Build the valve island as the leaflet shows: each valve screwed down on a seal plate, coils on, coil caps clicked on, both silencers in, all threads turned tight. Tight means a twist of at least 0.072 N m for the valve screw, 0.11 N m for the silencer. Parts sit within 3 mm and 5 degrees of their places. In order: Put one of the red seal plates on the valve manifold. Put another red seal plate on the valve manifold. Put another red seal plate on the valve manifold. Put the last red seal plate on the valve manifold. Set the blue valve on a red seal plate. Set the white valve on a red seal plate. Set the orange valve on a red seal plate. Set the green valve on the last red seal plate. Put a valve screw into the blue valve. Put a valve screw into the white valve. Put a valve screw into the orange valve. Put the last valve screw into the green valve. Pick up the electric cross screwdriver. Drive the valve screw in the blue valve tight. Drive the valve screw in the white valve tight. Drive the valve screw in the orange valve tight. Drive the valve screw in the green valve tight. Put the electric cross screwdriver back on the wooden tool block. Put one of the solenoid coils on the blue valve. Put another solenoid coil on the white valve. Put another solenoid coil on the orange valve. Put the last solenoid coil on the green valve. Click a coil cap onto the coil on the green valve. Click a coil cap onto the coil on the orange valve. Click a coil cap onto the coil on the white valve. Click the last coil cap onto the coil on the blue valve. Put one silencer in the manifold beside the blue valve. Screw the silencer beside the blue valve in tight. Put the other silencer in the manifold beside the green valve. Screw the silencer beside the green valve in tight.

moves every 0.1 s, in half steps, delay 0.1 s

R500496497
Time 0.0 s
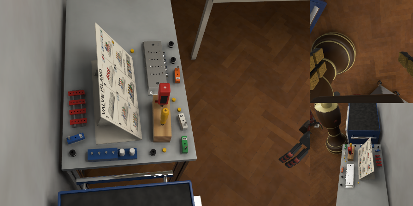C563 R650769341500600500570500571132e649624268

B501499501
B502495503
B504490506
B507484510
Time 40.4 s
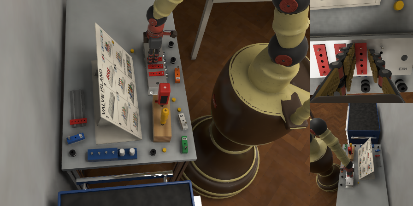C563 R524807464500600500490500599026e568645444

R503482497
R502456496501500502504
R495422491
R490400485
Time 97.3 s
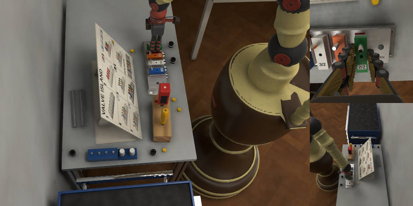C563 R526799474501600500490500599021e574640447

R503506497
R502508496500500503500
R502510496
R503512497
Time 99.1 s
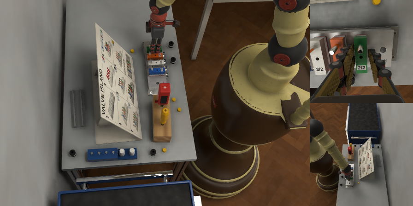C563 R526803474499600499490500600028e571642449

R505496496
hold
hold
hold
R503474497
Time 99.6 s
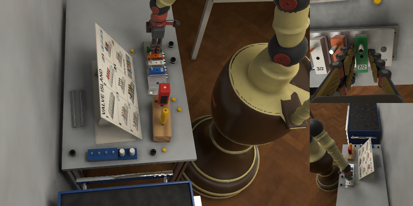C563 R526803474499600499490500600027e572642449

R502448496
R500416497
R502398496502498499489
R492386491502496499500
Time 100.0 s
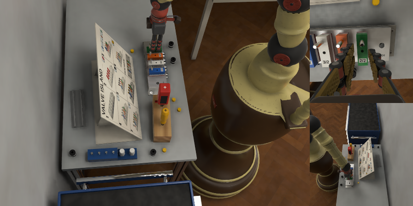C563 R526794473499600500490500600028e577636446

R483388480500492500500
R471394467500488500500
R462402456499482498500
R453412446499478498500
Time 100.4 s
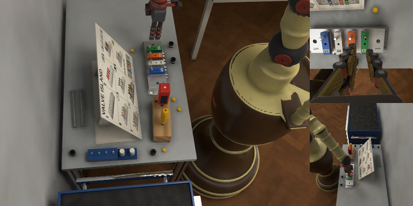C563 R523770470499600501485499599017e588624437

R446420438499474498500
R443430430499472498500
R439438426498470501500
R437446420498468501500
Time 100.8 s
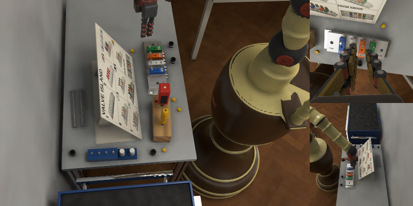C563 R510752455500600501465499594017e590619427

R436452416498466501500
R439462413499466498500
R439468410499466498500
R442472408498464501500
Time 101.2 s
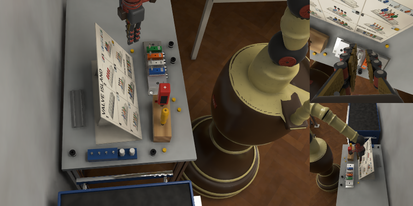C563 R496743437500600501443499582017e584620421

R445476405498464501500
R448480403498464501500
R450486401498464501500
R453490399498464501500
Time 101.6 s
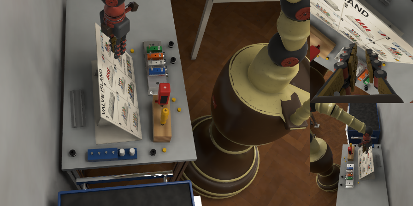C563 R484739417500600501423499564017e578623413

R457496398498464501500
R462500397498464501500
R466502396498464501500
R471506395498464501500
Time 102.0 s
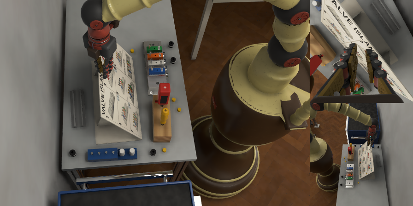C563 R475739394500600501409500541017e570628404

R473512395498464501500
R475520397498466501500
R477524397498466501500
R480532400497466500500
